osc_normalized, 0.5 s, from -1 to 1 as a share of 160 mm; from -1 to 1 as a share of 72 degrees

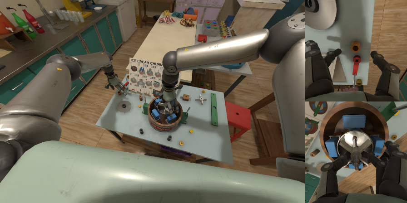R 481 -25 193, -3 -4 -100, -75 -66 4, 22, tips 0 -21 144, 23 77 145, 0 18 146, -23 78 145. L 653 393 63, -2 -4 -100, 26 96 -4, 75, tips 0 47 145, 23 -96 134, 0 -46 147, -23 -102 129. Base. Camera 127 12 735, 55 8 -83, 14 -99 0

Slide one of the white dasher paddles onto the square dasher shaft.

[-0.001, -0.002, -0.134, 0.000, 0.000, 0.000, 0.90, 0.000, 0.000, 0.000, 0.000, 0.000, 0.000, 0.000, 0.000, 0.000, 0.000, 0.000, 0.000, 0.000, 0.000, 0.000, 0.000, 0.000, 0.000, -0.21, 0.000, 0.000, 0.000, 0.000, 0.000, 0.000, 0.000, 0.000, 0.000, 0.000, 0.000, 0.000, 0.000, 0.000, 0.000]
